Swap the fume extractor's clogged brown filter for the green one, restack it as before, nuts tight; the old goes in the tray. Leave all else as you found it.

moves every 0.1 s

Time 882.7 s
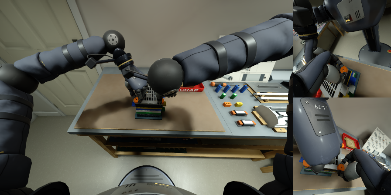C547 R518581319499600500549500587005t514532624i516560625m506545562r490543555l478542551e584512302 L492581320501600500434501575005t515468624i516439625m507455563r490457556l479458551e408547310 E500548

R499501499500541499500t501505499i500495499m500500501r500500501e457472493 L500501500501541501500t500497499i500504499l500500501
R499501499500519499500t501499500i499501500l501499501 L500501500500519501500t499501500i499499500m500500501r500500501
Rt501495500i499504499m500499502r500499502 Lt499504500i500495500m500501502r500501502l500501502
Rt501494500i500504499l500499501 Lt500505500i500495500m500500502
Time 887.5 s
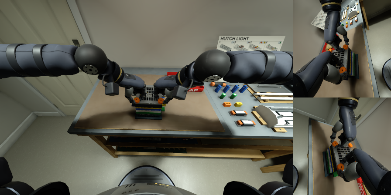C547 R518581319500600500432499573005t514533623i516562624m507545563r490543556l478542551e616531291 L492581320499600500408499462006t518468623i516439624m507455563r490458556l479459551e391531295 E500548

R499500501499544500500 L499500503500543499500t498492498
R499500501499547500500e460470519 L500500503500546499500
R500500500499550500500 L500500503500550500500
R500500500499553500500e444472519 L500500502499553500500
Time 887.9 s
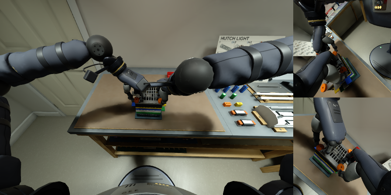C547 R519581319499600500495500600006t513533623i516563624m507545563r490543555l478542551e600519298 L492581320499600501404499530006t519468623i516439624m507455562r490457556l479459551e397543303 E500548

R500501501499555499500 L501500502499555500500
R500501500499555499500e442477510 L502500502499555499500e544508526
R500501499499553499500t503507499i501493499e445466496 L502500502499553499500t497493498i501507498
R500501499499535499500t501503499i500497499e462472491 L503499502500535500500t498497499i500503499
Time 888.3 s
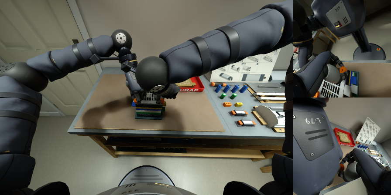C547 R519581319499600501569500572008t513532623i516564625m507545563r490543556l478542551e577507301 L492582320500600500456500590007t519468624i516437625m507455562r490457556l479459551e414547313 E500548

Rt500500499i500499500 Lt499500500i500501500
R501501500499502500500t500499499i500500499 Lt499501500i500499500
Rt500497500i500501499 Lt498502500i500498500
Rt500497500i500503499 Lt498503500i500497500
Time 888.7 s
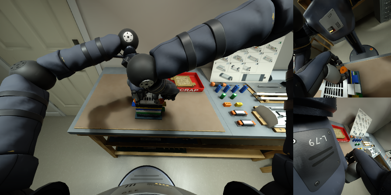C547 R519581319500600501577500564011t513529623i516566625m507545563r490543556l478542551e573504300 L492581320500600500466500594011t521471624i516435625m507455563r490457556l479459551e417547314 E500548

R500500499500500500500t501493501i500506501m500499505r500499502l500499501 Lt496507500i500494500m500501505r500501502l500501503
Rt502494501m500500506r500498506l500498505 Lt495508500i500493500m500502507r500502506
Rm500500506r500499504l500499504 Lt496505500i499496500m500502508r500501505l501503504
Ri499501500m500500506r500499507l500499502 Lm500500506r500503504l500501505
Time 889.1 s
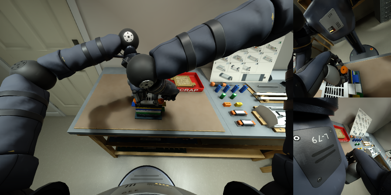C547 R518581319500600500577500564020t514523624i516572625m507544569r490541560l478540555e572504300 L492581320500600500466500594021t516479624i515428625m507457569r490459560l479460555e417547314 E500548

R500500500500498500500m500499505l501498503 L500500500500498500500m500499504r500502504
R500500500500480500500t500499500r500499505 L500500500500480500500m500500502l500500503
R500499500500458500500 L500500500500458500500m500500502r500500502
R500499500500447500500l500500501e549511490 L499500499500447500500r500499502e456494477
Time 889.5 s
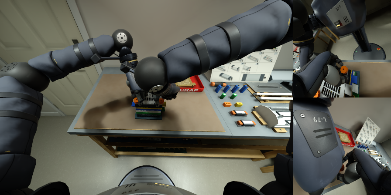C547 R518581319500600500553500585021t515522624i515572625m507543573r490540566l479538558e580506299 L492582320499600500439499579022t515479624i515428625m507457574r490461564l479461559e410547311 E500548

R501499499500446500500l500501501 L500499499500445500500
R500499499501446501500l500501502 L500499499500446499500
R497499501501447501500e555529484 L499500500500448499500e471480473
R494500501500450500500i501499500 L497500501500451499500e479471476
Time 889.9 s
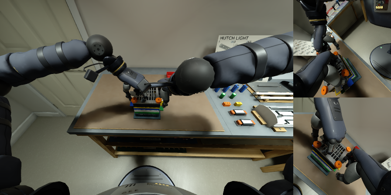C547 R519581319500600501476500597021t515521624i514572625m507543573r490540566l479539560e603516293 L492581320499600500400499509024t513482624i515429625m507457574r490460566l479461559e393541300 E500548

R492501500499454500500m499501501 L496501500500455499500
R491502498499456501500 L497501499500458499500t503494500e497473487
R495501500500458501500 L498500499500459500500t503495500
R500500501499459501500 L501499500500459500500
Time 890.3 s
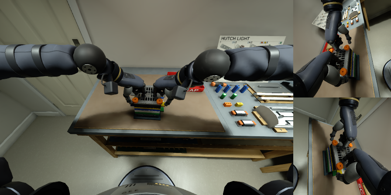C547 R518581319500600501421500562021t515521624i515572625m506544574r490540566l479539560e617526288 L492581320500600500415500447021t515479624i515428625m507457574r490460566l479461559e393529294 E500548

R503500501499459500500e506533508 L503499500500458500500t501500500e520470503
R502500501500457500500e499544517 L502500501500457500500t499501500
R500501501500455500500e491543521 L500500501500455500500t499501500e537469510
R499501500500451500500 L499500500500451500500
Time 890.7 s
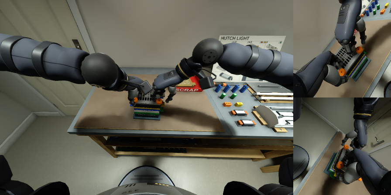C547 R518581319500600500400500502022t515521624i515574625m506544574r490540566l479539560e616543294 L492581320500600500464500407021t515479624i515428625m507457574r490460566l479461559e403516296 E500548

R500500500500448500500 L500500500500447500500e555471513
R501500500500446500500i500498500 L501500500500446500500
R500501500500445500500t500504500i500499500 L501499500499445501500t500496500i500503500e557482509
R499501500500445500500t500511500 L500500499499445501500t500489500i501511501
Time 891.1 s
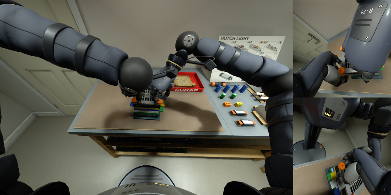C547 R518581319500600499430499429021t515522624i515573625m506544574r490540566l479539560e602549306 L492581320501600500543500410020t515478624i515429625m507457574r490460566l479461559e426506301 E500548

R499500500500449500500t501503500i501496500r500500499l500500499e457500522 L500500499500448500500t500492500i501508501
R500500500501468500500t501505499i501490499m500500497r500500498l500500498 L500500499500468500500t501496499i501503499m500500499
R500499499501489499500t501508497i501486497r500500497l501500497 L500500497499489500500t501495498i501507497m500500497r500500497l500499498
Rt500502500i500501500m500500501r500500501l500500501 Lt501493498i501509497l501500497
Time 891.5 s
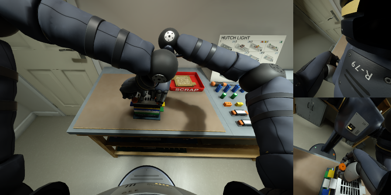C547 R518581318500600499472499404010t516531623i515568625m506544572r490540564l479539558e590549312 L492580320500600501581500441009t516469623i516433625m507457573r490460565l479461559e438505302 E500548

Lm500500497r500500497l501500497
Rt499498502 Lt500497499m500500497r500500497l501499498
Rt500501501 Li500509497m500500497r500500497l500500498
Rt500499500 L501500497m500500497r500500497l500500498
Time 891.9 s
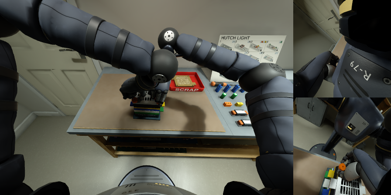C547 R518581319500600499472500404011t515531624i516571625m506544574r490540566l478539560e590549312 L492580320500600501581501441005t516465622i516433625m507457569r490460561l479460555e438505302 E500548

Rt500504499i500494499m500500499r500501499l500500499 Lm500500497r500500497l500500498
R500500499500514500500t500502500i500496500m500500501r500501500l501500500 L501500497499515500500m500500497l500499498
R500500499500537500500t500499500i500493500m500500501 L501500497499537500500m500500497r500499498l500499498e474499497
R501500499501551500500t500501499i500497499m500500499r499500500 L501500497499551500500t500496499i501510498m500500497r500499498l500499498
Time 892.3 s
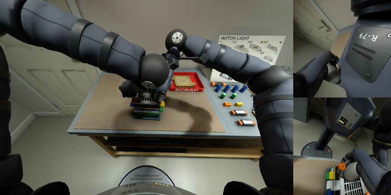C547 R518581318501600499440500420010t515532624i516570626m506544575r490541566l479539560e596550310 L492581320500600500555500417005t517465622i516435624m507457565r490460558l479459552e433505302 E500548

R500500500501555500500t500506498i500493498m500500497r500500497l500500498 L500500498499555500500t499496499m500499498
R499500502500555501500t501509497i501490497m500500497r500500497e541491471 L500500499499556500500t499495499r500499499l500499499e443519490
R500500503500555501500t501507498m500500497r500500497l501500497 L499500500499556499500t499494498m500499499
R501499504501553501500m500500497r500500497l501500497e528480472 L499500500500553499500t498492498r499498499e444529486
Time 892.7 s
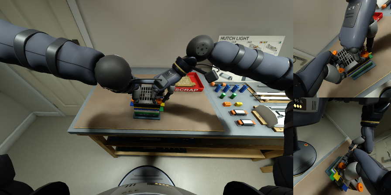C547 R518581318501600499401501489005t517537622i516570625m506544571r490540563l479539557e613546298 L492581320500600499477499403001t518464622i516440624m507455563r490458556l478458551e410513299 E500548

R501499504501549501500t499503499m500500497r500500497e520476476 L499501501500549499500
R501500504500546501500t499503499i500490498m500500497r500500497l500500498e512476482 L499501502500546500500t498496499i500504499
R502500504500543501500m500500497r500500497l500500498 L499500503500543499500i500504499
R502500504500542500500t499504499m500500497l500500498 L499500504500542499500
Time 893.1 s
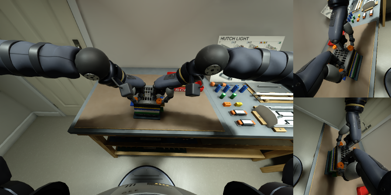C547 R518581319500600499415500553004t517537622i516569625m506544567r490541559l479539554e618536291 L492581319499600499421498438000t521462622i516444623m507455563r489457556l478458551e395524295 E500548

R501500503500542500500t499505499m500500497r500501498l500501498 L499500505501542499500t496496499i500504499
R501500502501542500500m500500497r500501498e481472507 L499500505501542499500e493539510
R501501502501543500500m500501498l500501499 L499500505500543498500e501540515
R501501503500547500500r500501499l500501499e463469516 L498501506500546499500
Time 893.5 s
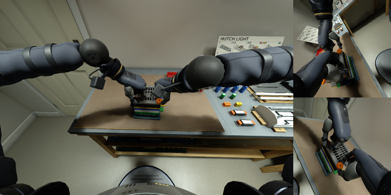C547 R518581319499600500464500593006t516535623i516568625m506544563r490541557l479540552e611525294 L492581319499600499400499497000t524460622i517446622m507455563r489457556l478458551e393538299 E500548

R502501503499550500500t501506498i500492498m500501499 L500501506501550499500t493497500
R501501502500552500500i501497499r499501499l500501499e445471519 L502500506500553498500i500502500
R500501502500554499500t501508497i501497499r499501499 L502500506500555498500t494508503i499493503m500500503r500501502l500501502
R500501503500550499500t502508497i501497499e447482513 L501500506500551499500t489512504i499493503m499501509r501502507l501502506
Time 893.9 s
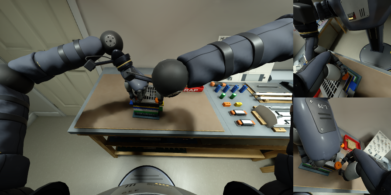C547 R518581319499600501540500592001t514538622i516563624m506545563r490543556l479542551e589514302 L492581319499600500427499569000t526456621i516443624m507456564r490458557l478459552e404546309 E500548

R499502503499529499500t502505499i500495499 L501501506500530499500t487516504i499494502
R499502503499509499500 L501503506500510499500t484519504l500501504
R500502503t503504499i500496499 Lt483520504m500500502r500500502
R500502504500500500500t503505499i501496499 Lt484523504m500500502r500500502l500500502
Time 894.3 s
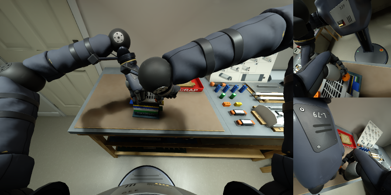C547 R519581319500600501555499583000t513540622i516561623m506545562r490543556l479542551e581511304 L492580319499600500440499580000t522457622i516439625m506457572r490459563l478461557e410547312 E500548

Ri501495499 Lt482524503m500500502
Lt481526503m500500502r500500502
R500502504 L500502504500500500500t481528503l500500501
Rt502504499 L499502504t484530503r500501501
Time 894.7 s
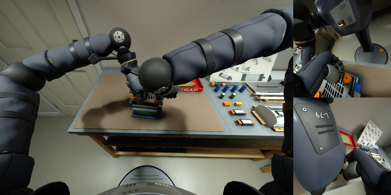C547 R519581319500600501555499583000t514541622i517557623m506545562r490543556l478542551e581511304 L492580318498600501440498580006t505469624i516439625m506457574r490459565l478461559e410547312 E500548

R499501503i500498500 Lt491526502
R498500501500500500500i500498500 Lt506499501
Lt512485500
Rt503501500i500497499 Lt512483500
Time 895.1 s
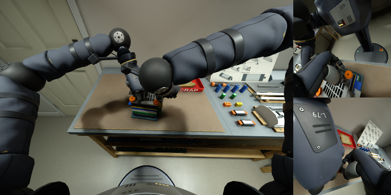C547 R519581319500600501555499583000t514544621i517556623m506545562r489543556l479542551e581511303 L492580319499600500440499580015t507478625i516439625m506457574r491460566l478461559e410547311 E500548

Rt502489504i499504502m500499506r500498505l501499504 Lt509487499
Rm500499512r501497510l501498509 Lt509487498
Rt502487503i499504502 Lt510488498
Rt503487503 Lt510490498
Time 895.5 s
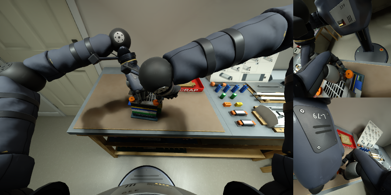C547 R519581319500600501555499583000t513537623i516561625m506544574r490540565l479539559e581511303 L492580319499600500440499580004t511467624i516439625m506457574r491460566l478461559e410547311 E500548

Rt503489502 Lt510493498
Rt504490502 Lt509496499
Rt504490502 Lt508499500
Rt505490502 Lt507502501
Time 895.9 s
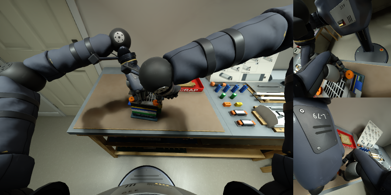C547 R519581319500600501555499583003t513534624i515561626m506544574r490540566l479540560e581511303 L492580319499600500440499580000t515461622i516439625m506457574r491460566l478461559e410547311 E500548

Lt507503501
Lt506505502
Rt506491502 Lt506506502
Lt506507502
R497500499 L497500500t506507502
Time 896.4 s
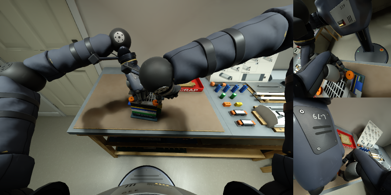C547 R519581319500600501555499583005t514533624i515561626m506544574r490540566l479540560e581511303 L492580319499600500440499580000t516462623i516439625m506457574r491460566l478461559e410547311 E500548

R499500500499500500500t506492502 L499500501500500499500t506508502
R500499500 L501499501500500498500t505508502
R500496500 L501496501t504509502
R499491500t504495501 L499491501t502509502
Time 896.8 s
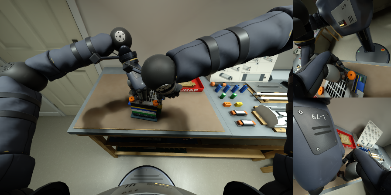C547 R520580319500600500555500583010t516527626i515561626m506544574r490540566l479540560e583511302 L494579319501600500440500580004t519467625i516439625m506457574r491460566l478461559e411547312 E500548

R498487500t504498501 L498487500t501508501
R495487499500497500500t503492500i499507500 L496487500500497500500t500514500i499493500
R491491497500492500500t502489499i500511500 L492492502500492500500t497511499i499488500
R489495495500487499500t497495499i500510500 L489496503500487500500t496505499
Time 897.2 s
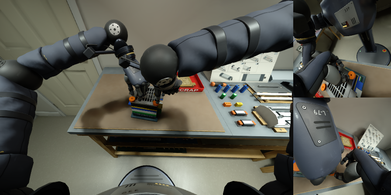C547 R518575318500600500548500588023t519519625i515569626m506544574r490540566l479540560e583510301 L492575320500600500434500575021t518480625i515431625m506457574r491460566l478461559e410545311 E500548

R488498495500483500500t496500499 L488499503500483500500e479496488
R490500496500475500500t497503499 L491500502500475500500t498498500e474495484
R496500497499462500500t498502499 L496501501500462500500t499499500e468493478
R500500499500452500500 L499500500500452500500e468488474
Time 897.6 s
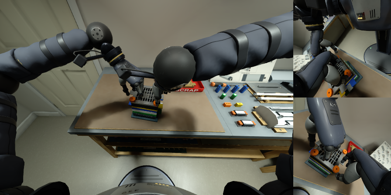C547 R514575317500600499503501600022t515521624i515572626m506544574r490540566l479540560e591513300 L489575321500600500407500537022t515479624i515427625m506457574r491460566l478461559e399543304 E500548

R502500500500449501500 L501500499500449500500
R502500500500450501500e547532485 L501499499500451500500e480477474
R501500500500453500500 L500499499500454499500
R500499500501457501500 L500500499500457499500e495473484
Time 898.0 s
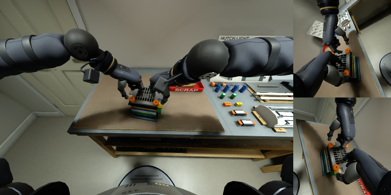C547 R514575317501600500435501576022t515521624i515572626m506544574r490540566l479540560e609526295 L488575320500600500406500466022t515479624i515427625m506457574r491460566l478461559e389534293 E500548

R500500501501473501500 L500500500500472499500
R501500501500490501500
hold
hold
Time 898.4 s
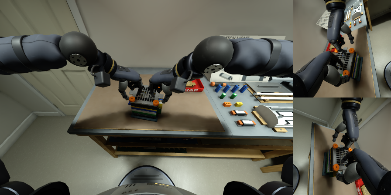C547 R514575317500600500423500564022t515521624i515572626m506544574r490540566l479540560e614530293 L489575320501600501413501451022t515479624i515427625m506457574r491460566l478461559e389529291 E500548

hold
hold
hold
hold
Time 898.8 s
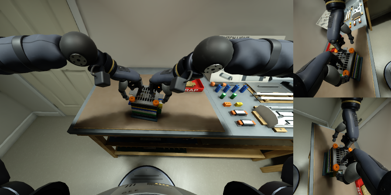C547 R514575317499600500424500565022t515521624i515572626m506544574r490540566l479540560e614530293 L489575320501600501413501451022t515479624i515427625m506457574r491460566l478461559e389529291 E500548

R500500500500481499500 L500500500500489500500
R500500500500462499500e503526506 L500500500500478501500
R501500501500454500500e499542514 L501500500500474501500
R501501501500450500500 L501500500500473500500
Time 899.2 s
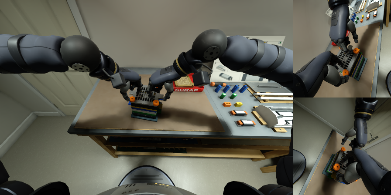C547 R515575317501600500401501515022t515521624i515572626m506544574r490540566l479540560e614541296 L489575320500600500432500426022t515479624i515427625m506457574r491460566l478461559e391524291 E500548

R500501501500448500500 L500500500500472500500
R499500500500448500500 L499500500500471500500
R497501498500458501500 L498501501500474500500
R496503498500471501500 L497503503500478500500
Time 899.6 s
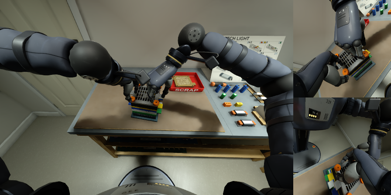C547 R514575317499600499414499449022t515521624i515572626m506544574r490540566l479540560e604550305 L488575321500600501467500406022t515479624i515427625m506457574r491460566l478461559e398517293 E500548

R497505498501479500500 L497505502500480500500e516488505
R497508498501481499500 L498507501500481500500e518488505
R498508498500481499500 L499508501500481500500
R499509500500481500500 L499509501500481500500
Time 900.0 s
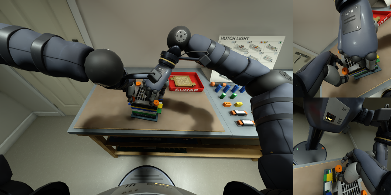C547 R513578316500600500433500426022t515521624i515572626m506544574r490540566l479540560e597553310 L487578322500600500496500400022t515479624i515427625m506457574r491460566l478461559e406513296 E500548

R500508501500484500500e490499505 L500508500500483500500
R500507500500487500500e491495504 L500507500500487500500
R500504499500492500500 L500504499500492500500
L500502499
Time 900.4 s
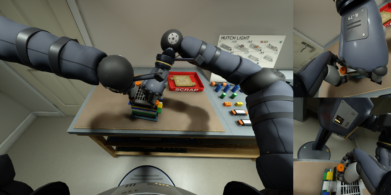C547 R513580316500600499446500416022t515521624i515572626m506544574r490540566l479540560e593552311 L487580321500600500513500401022t515479624i515427625m506457574r491460566l478461559e412511299 E500548

hold
hold
R500500500t500505500i500494500 Lt500494500i500506500
Rt500511500i500489500 Lt500493500i501508500
Rt500508500i500492500 Lt500495499i501506499m500500499
